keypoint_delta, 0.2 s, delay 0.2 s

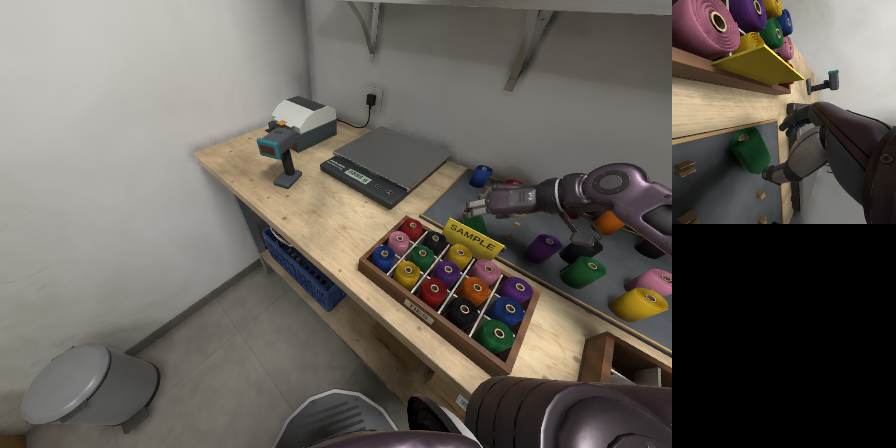R 348 370 375, 9 84 53, -98 0 17, 53, tips 13 6 105, 20 72 106, 6 72 106, -8 34 55, -18 33 50. Base. Camera 456, 0 73 68, 100 0 0

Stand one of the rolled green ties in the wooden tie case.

R500507500500499500500499501t500500500i500500500m500500500r500500500l500500500 B500500500
